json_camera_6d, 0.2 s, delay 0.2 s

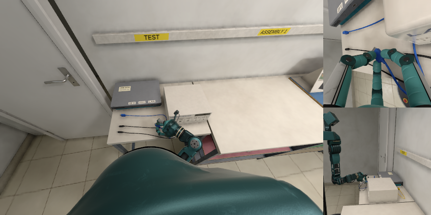R -17 111 662, -59 0 81, 50 79 36, 14, tips 0 -11 153, 15 9 155, -15 8 155. Base. Head -17 55. Camera 1467, 0 -57 -82
{"arm": {"position": [-0.017, 0.111, 0.662], "rotation": [0.638, -0.615, 0.463, 0.497, 0.789, 0.362], "gripper": 0.014, "thumb": [0.000, -0.011, 0.153], "index": [0.015, 0.009, 0.155], "middle": [-0.015, 0.008, 0.155]}, "base": [0.000, 0.000, 0.000], "head": [-0.300, 0.960]}

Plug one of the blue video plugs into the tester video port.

{"arm": {"position": [0.087, 0.124, 0.652], "rotation": [0.877, -0.378, 0.298, 0.312, 0.918, 0.246], "gripper": 0.022, "thumb": [0.000, -0.011, 0.153], "index": [-0.020, -0.011, 0.127], "middle": [0.020, -0.011, 0.127]}, "base": [0.000, 0.000, 0.000], "head": [-0.297, 0.959]}
